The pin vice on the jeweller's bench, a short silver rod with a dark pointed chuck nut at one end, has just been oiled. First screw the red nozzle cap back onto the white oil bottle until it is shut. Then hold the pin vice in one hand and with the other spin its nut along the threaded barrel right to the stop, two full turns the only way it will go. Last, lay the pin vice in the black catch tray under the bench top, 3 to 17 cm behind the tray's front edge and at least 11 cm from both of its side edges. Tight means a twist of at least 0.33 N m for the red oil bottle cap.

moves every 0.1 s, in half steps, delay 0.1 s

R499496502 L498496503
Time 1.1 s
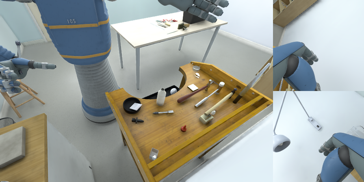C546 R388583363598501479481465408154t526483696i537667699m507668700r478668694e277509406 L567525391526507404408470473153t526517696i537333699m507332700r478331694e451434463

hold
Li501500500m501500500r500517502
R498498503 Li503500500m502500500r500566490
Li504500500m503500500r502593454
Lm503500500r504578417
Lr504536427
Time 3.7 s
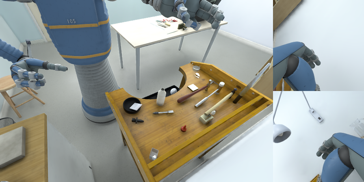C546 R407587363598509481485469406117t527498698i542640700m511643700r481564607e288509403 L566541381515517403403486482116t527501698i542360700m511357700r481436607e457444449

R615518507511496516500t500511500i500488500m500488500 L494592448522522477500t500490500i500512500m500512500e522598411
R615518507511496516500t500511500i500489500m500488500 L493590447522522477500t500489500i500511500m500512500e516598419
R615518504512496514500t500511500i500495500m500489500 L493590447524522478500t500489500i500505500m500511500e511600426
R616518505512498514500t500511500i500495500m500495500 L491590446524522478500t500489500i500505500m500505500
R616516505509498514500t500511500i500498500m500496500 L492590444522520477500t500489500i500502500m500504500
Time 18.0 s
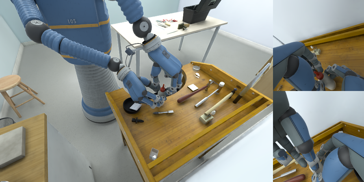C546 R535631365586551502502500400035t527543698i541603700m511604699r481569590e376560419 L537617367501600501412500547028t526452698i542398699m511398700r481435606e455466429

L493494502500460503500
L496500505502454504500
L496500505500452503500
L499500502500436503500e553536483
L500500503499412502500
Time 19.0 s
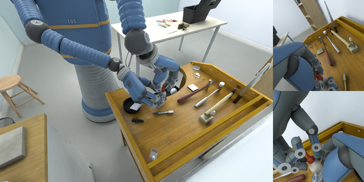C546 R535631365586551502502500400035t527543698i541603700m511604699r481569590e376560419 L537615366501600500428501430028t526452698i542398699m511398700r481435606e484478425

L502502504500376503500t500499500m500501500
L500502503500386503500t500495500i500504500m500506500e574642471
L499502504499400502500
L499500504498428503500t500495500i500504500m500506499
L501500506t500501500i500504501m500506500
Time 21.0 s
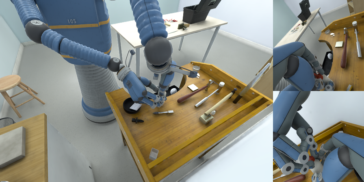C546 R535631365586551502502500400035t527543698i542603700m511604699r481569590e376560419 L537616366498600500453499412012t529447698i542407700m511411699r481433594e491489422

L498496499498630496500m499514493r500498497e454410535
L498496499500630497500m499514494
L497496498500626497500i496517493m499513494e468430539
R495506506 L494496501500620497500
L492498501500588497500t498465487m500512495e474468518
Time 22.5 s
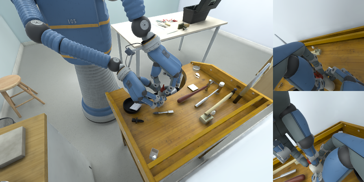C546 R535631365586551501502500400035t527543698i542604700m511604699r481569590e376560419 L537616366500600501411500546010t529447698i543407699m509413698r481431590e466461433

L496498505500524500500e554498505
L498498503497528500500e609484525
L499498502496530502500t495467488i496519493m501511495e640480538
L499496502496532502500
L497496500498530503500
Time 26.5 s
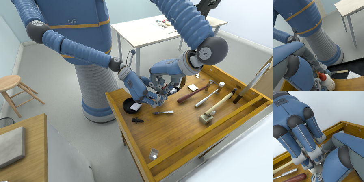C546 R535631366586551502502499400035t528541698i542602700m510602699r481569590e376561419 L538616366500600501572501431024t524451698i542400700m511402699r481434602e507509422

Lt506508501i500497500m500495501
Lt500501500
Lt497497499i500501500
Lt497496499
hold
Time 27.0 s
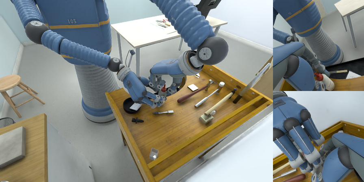C546 R535631366586551502502500400035t527542698i542602700m510602699r481569590e375561419 L538616366500600500572501431032t527455698i542397700m511397700r482436606e507509422

hold
Lt500499500
hold
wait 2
L494496505500490500500e504538495
L494496505500470500500e502530497
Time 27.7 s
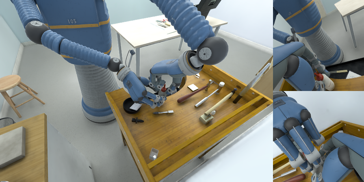C546 R535631366586551502502500400035t527542698i542602700m510602699r481569590e375561419 L538616366500600500572500431030t527453698i542397700m511397700r482436606e507509422

Rt499535489m500485494 L496496505500444500500e504514501
L498496506498418499500
L499496504498402499500
R496502502 L498494506498392499500
L496494505499396502500t500496500i500505500m500505500
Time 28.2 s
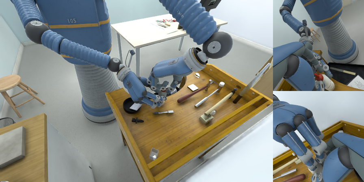C546 R535631366586551502502500400035t527542698i542602700m511602699r481569590e375561419 L537617366500600501597500475030t527453698i542397700m511397700r482436606e507499424

L496492505497406500500e519438532
L496494505497428500500t500501500i500505500m500506500e517454528
L496494505498456499500t500502500i500505500m500506500
Li500505500m500505500
L497494500500496500500i500505500m500506500
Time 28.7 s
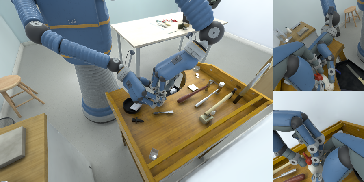C546 R535631366586551502502500400035t526542698i542602700m511602699r481569590e375561419 L537617367500600500595500532023t526453698i542404700m511405700r482436606e508485430

Li500505500m500506500
Li500505500m500506500
Li500505500m500500499
L499498504i500503500
Lt501491499i499503499m500504498r500500499
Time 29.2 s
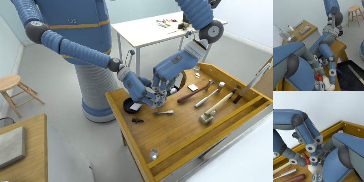C546 R535631366586551502502500400035t526542698i542602700m511602699r481569590e375561419 L537616366500600500595500532018t526455698i542411700m511410700r482436606e509485430

Lt501491498i499503498m500506499r500499497
L498496503500502500500t501490498i499504498r500500495
L498498503500520500500m500507498r500500495
L499498504500544500500t501490498i499505498r500499496
L500498503500572500500t500489497m499507497
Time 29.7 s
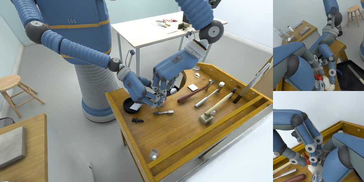C546 R535631366586551502502500400035t526542698i542602700m511602699r481569590e375561419 L537616366499600500597501526016t527453698i542411700m511411700r482435601e509488429

L500498503501592498500t499488497i499506498
L500498503501604498500t498487497i498507498r500500499
L499498504502608497500t496487497i498508498m500505498
R494502501 L499498504502600497500i498510497r500500499
L499498504502586497500t495487496i498512495r500500499
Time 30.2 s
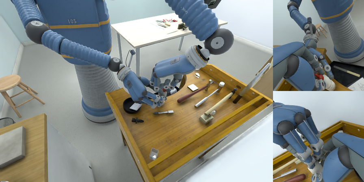C546 R535631366586551502502500400035t527542698i542602700m511602699r481569590e375561419 L538616366499600499591501458013t530450698i542407701m510415698r481434599e506506422

L498498506501558498500t495487496i497514495
L498498506501530498500t497485496i497516495m500502500r500500499
hold
Lt496483496i497518494r500499499
hold
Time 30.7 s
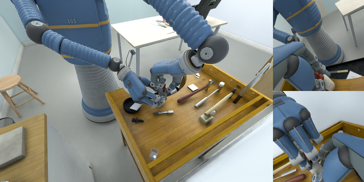C546 R535631366586551501502500400035t527542698i542602700m511602699r481569590e376561419 L538616366499600500573501432010t529449698i543407701m510418697r481434597e502510419

Lt496481494i496518493m501501499r500499499
L499498504501510498500
L499498504501530498500
L498498503500550497500t496479493i496520493m500502499r500500498e472552481
L496498505498562499500e451548475
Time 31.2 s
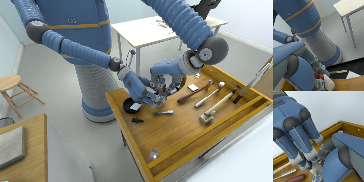C546 R535631366586551501502500400035t527541698i542602700m511601699r481569590e376561419 L538616366499600500567501426010t529449698i543407701m511418697r481433596e500512418

L496498505500558497500
L496498505501540498500t498478493i494522492m500502500r500500499
L498496503t498477493i494524491m500502500
hold
Lt498475492i495526491m500502500r500499499
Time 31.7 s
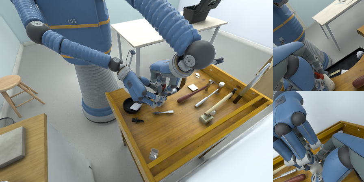C546 R535631366586551501502500400035t528541698i542602700m511601699r481569590e376561419 L538616366499600501542501409008t527447697i543406701m510421697r481433594e491514415

hold
Lt498477493i494522492
Lt499490498i497509497m500500499
Rt498535489i498485495m499484493 L499496504t500501500i500499500m500499500r500501501
Lt500502500i500498500m500498500
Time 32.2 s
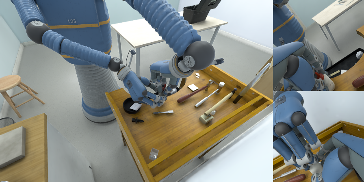C546 R535631366586551501501500400035t528541698i542602700m511601699r481569590e376561419 L538616366499600501542501409008t527448698i544407702m510421697r481432593e491514415

Lt499503499i500498499m500496500
L499496504498500499500t500504500i499497499m500495500
L499494504t499501500i499497499m500491501r500501503
L498478506t499509500i500488499m500482501r500502506
L498458506t499516500i500479498m501469501r500502508
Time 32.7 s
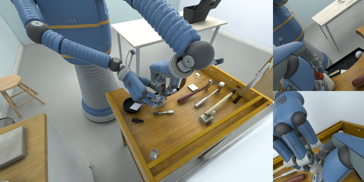C546 R535631366586551502502500400035t527542698i542602699m511602699r481569590e376561419 L538616366500600500542501409018t527452698i544400701m510416696r481433595e491513415

R493500500 L498430506t500523500i498478498m501461500r500501508
R494496501 L495408504t500518500m501472501
L495410504t500508500i498495500m500490502r500500503
L495426504t500500501r500500502
L496454505t500498500m500504501
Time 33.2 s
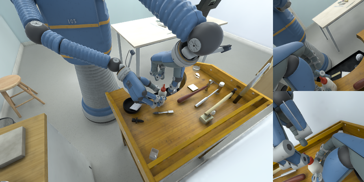C546 R535631366586551502502500400035t526542698i542602699m511602699r481569590e375561419 L538601366500600500542500409074t526475698i542377699m511374699r482435605e489503417

L496478505
hold
hold
hold
hold
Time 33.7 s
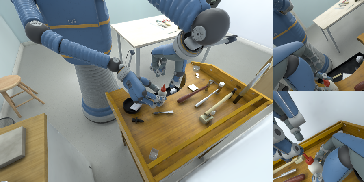C546 R535631366586551502502500400035t526542698i542602699m511602699r481569590e375561419 L538598366500600500542500409070t526473698i542377700m511377699r481435606e489502417

hold
L494496505
hold
hold
hold
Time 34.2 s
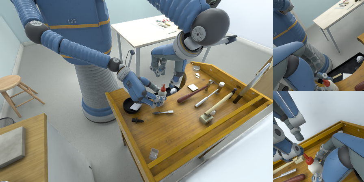C546 R535631366586551502502500400035t526542698i542602699m511602699r481569590e375561419 L538598366500600500542500409070t526473698i542377700m511377699r481435606e489502417

hold
Li500499501
Lt500508502i498490502m499512495
Lt500523502i493475502m498539472
Lt501530501i491469500m498546447
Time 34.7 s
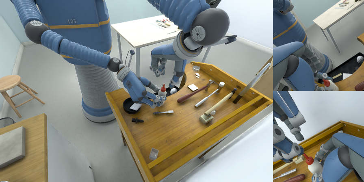C546 R535631366586551502502500400035t526542698i542602699m511602699r481569590e375561419 L538598366500600500542500409074t526478699i540370701m511385696r481435606e489502417

Lt501530498i490474497m500536432
Lt500523497i491482496m501515456
Li494489497m502504477
Lt500506498m501500492
hold
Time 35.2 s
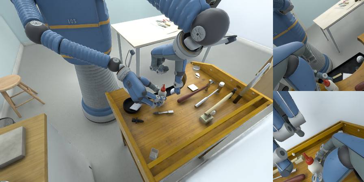C546 R535631366586551502502500400035t526542698i542602699m511602699r481569590e375561419 L538598366500600500542500409109t526516697i527333698m510430623r481435606e489502417

R493492502 L496496505500490500500t500495502i500506502
R483482502 L496496505500464500500t500486502i500512502
R466476502500500500500t501535489i498486496m499482492 L498498503500430500500t500482502i500512502
R450480503501498498500 L500498503500400500500i500512500
R440490503502498497500 L500496503497380500500t500491499i500510499
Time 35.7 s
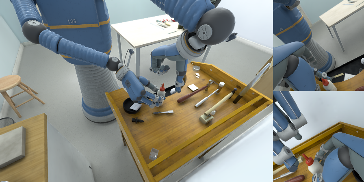C546 R532629365586551501501500400035t524542697i542602699m511603699r481569590e370559415 L538598366501600501563500422087t527501699i527347700m511430620r481435606e496503419

R448500503 L499494502496370502500t500490499i500510499
R460506503t504534490 L497494500496372502500t500489500i500511500
R476512505 L497494500496386502500t500488500i500513500
R486514502t502521495i499492498m499488496 L501494498496408502500t500488500i500513500e515450526
R492510501t500504499i500498499m500498499 L504494495496438502500t500490500i500512500
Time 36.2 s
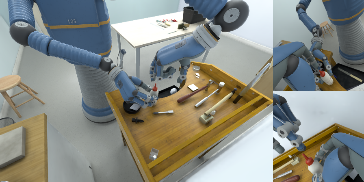C546 R523630365586550502502501400035t525542698i542602699m511603699r481569590e362560411 L538598365501600501600500494064t527487698i527364700m511430620r481435606e500490424

Rt499499500i500501500m500501500 L504496491495458504500t500491499i501512492
Rt498498500i500502500m500503500 L508498483494464505500t500491494i502512487
Rt499497500i500503500m500503500 L513500480492462507500t501491489i503512480
Rt500495500i500507500m500507500r500499502 L515500476492458507500t501492487i503510487
Rt501488500i499516500m500514500r500498508 L517500478492454507500t500497493i502510493
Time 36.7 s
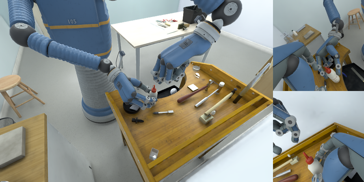C546 R522631365587550503502501400041t524539698i543606700m511606699r481569590e362561411 L540599362497600498594503533036t528470692i529386685m511430620r481435606e502483428

Rt502492500i499513500r500496510 L514500478491454506500t500498496i501509499
R492490504i499507500r500497511 L514500478491452506500t501489491
R480480503t501500500i500501500r500499508 L514500475490452507500t502488491i501505500
R462466501r500500505e469490484 L514500475490452507500t501490494i500504500
R440448500r500500503e446476472 L515500476491454506500t500494499i500503500
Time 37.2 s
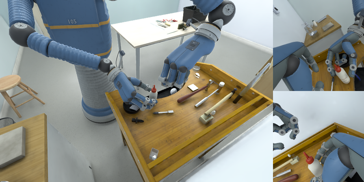C546 R521630365587550502502501400064t526529698i542620700m511620699r481565604e359560410 L544600355493599490575512566016t529456677i532399679m511430620r481435606e504478432

R423434499500500497500t500508500i500494500m500494500e426464465 L515500476491454506500t500494500
R413422502499500494500t500512500i500488500m500489500e413458462 L514500475491454506500t501496499i501502499m500500499r500500499
R412416507500500487500t500511500i500488500m500489500e407474467 L512502477491452506500t500500499i500500499m499500500r500501500e508496506
R416410515500502480500t500510500i500488500m500488500e400498477 L512502477491452506500t500501499i500502499m500500499r500500499
R423406519499504472500t500509500i500495500m500490500e403530489 L514506478491452506500t500497499i500505498m500500496r500500497
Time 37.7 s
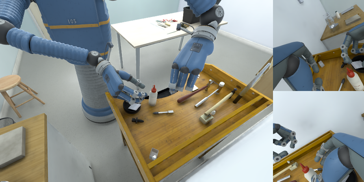C546 R505616365588547500500500400041t526541698i542608700m511609699r481565606e339553402 L548601349492598482547520586009t530451675i532401678m510430619r482436606e504474435

R431406525499506464500t500507500i500495500m500495500 L513520480492452504500t500499500i500500501m500500501r500500501
R438408526497508458500t500503500i500496500m500497500 L509544482492452504500t500499501i500498501m500500502
R442410527497508455500t500499500i500499500m500499500 L506576485493452502500t500500501r500500502
R444412525497510455500t501506498i499497499m500495499r500500498 L503604492497456500500
R446416525497508458500t500501500i500499500m500499500r500500501 L501620498498460499500
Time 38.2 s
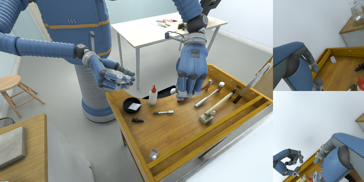C546 R492597369596526494494499400027t526548698i542601700m511601699r481565606e324562402 L551607344495597475516525595008t530450676i532401679m511430619r482436607e504474434

R453426522498508463500t501506499i500496499m500498499r500500498e464572528 L498616503500468497500
R464442518498506469500t501510498i499494499m500497499r500500495e476560525 L495592504498476496500
R475460514500504477500t500499501i500500501m500501501r500500501 L495562506498484496500
R487476510i500503501 L495532504
R494488505499500492500t499493502m500503501
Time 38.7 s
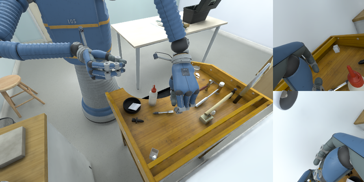C546 R484582373599503488488500401014t528557696i541596699m511597698r481565603e316574406 L551630343501597474494526596008t530449676i532401679m511430620r481436607e502485427

L496500502
hold
R497496500
hold
R497496500517500498500 L492502504504500501500
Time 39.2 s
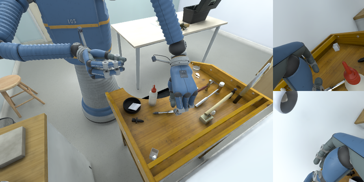C546 R483581373599500488488500401024t527550698i541600700m511600700r481565607e315576407 L551632343502597474493526596008t530449676i532401679m511430620r481436607e501487426

R498496503541500496500 L484510508512500501500
R498494503566500492500 L470524513522500501500
R498494503583500490500e501466486 L462534517530500503500
R498494503591500489500 L460540517532500501500
R498494503594498488500 L465538516529498502500
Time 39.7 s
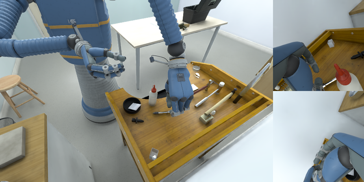C546 R483581373599499487489539409024t527550698i541600700m511600700r481565607e315572406 L546637346500599487493513599008t530449676i532401679m511430620r481436607e499487425

R498494503593498490500e496450482 L475534514520498500500
R499494502591498489500 L483530510513500500500
R499494502588498489500 L490528507t500494500i500505500
R499494502588498489500e500478493 L495526504
R499494502588498489500 L496524505i501505500
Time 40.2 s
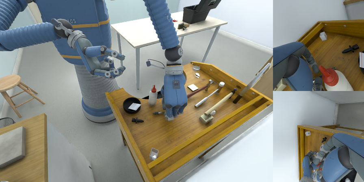C546 R483581373599500487495590456024t527550698i541600700m511600700r481565607e313564403 L542645348500600500492500600004t530446676i532403679m511430620r481436607e497489423

R496494502588498489500e507506500 L498514503t500497500i501505500
R497494500590498487500 L498506503i501505500
R497494500592498487500e523532510 Lt500503500i500505500
R498494499596500485500 Lt500501499i500501499
R500496500599500485500 Lt500498498i500502498m500500496r500499497
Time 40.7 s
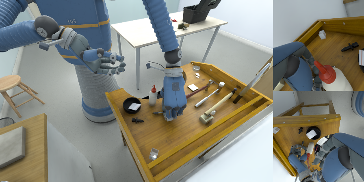C546 R483580373599501488503595532024t527550698i541600700m511600700r481565607e315566403 L542648348500600500492500600000t530445676i533409678m511430620r481436607e497492423

R500498500602500484500 Lt500494498i500502498m500501495r500500495
R497500500602500484500 L496496505m500501495r500500495
R497500500602500484500e563566533 L496492505i500503500m500500495r500500495
R497500500600500483500 L496486505m500500495r500500495
R499502502600502483500 L498480503t501495499i501504499m500500495r500499495e495506496
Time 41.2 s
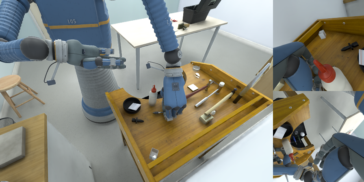C546 R483580373599501489510545589024t527550698i541600700m511600700r481565607e324578409 L542647348500600500492500600000t529443675i533410678m511430612r481435599e497492423

R499502502591502486500 L496476502i501504498m500500495r500499496e494502498
R499504502580502487500 L496472502i501505498m500500495r500499496e497498500
R499502502554502491500 L496466502t501496499m500500495r500499496
R499502504529502494500 L498462503m500499496r500499496
L498470503t501495498m500499497r500498497
